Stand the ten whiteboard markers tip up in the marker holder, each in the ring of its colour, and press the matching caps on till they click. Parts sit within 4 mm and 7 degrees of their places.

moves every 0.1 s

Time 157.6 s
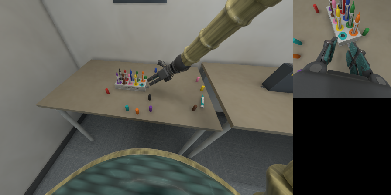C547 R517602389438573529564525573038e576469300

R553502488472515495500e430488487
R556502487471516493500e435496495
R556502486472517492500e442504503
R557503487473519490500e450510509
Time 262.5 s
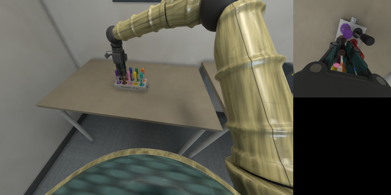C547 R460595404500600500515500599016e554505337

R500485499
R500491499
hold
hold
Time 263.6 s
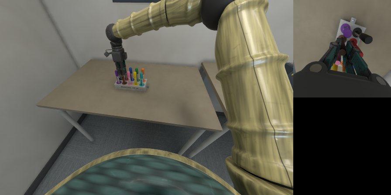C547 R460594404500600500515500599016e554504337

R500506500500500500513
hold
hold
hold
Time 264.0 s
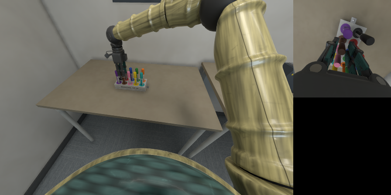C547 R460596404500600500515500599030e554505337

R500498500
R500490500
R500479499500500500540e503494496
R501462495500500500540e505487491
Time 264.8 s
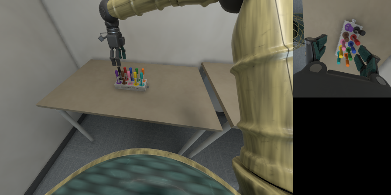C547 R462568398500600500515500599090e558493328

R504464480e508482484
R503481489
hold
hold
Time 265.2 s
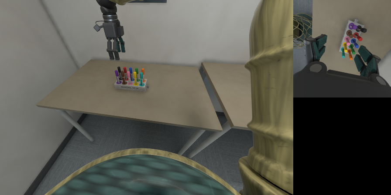C547 R463558392500600500515500599090e561487324

R499501500
hold
hold
hold
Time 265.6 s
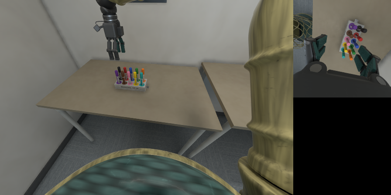C547 R463558392500600500515500599090e560487324

hold
hold
hold
hold
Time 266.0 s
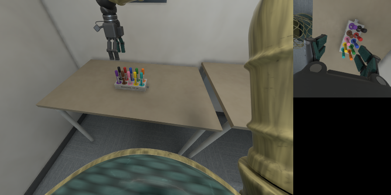C547 R463558392500600500515500599090e560487324

hold
hold
hold
hold
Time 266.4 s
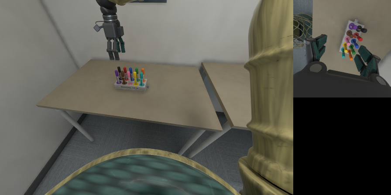C547 R463558392500600500515500599090e560487324

done
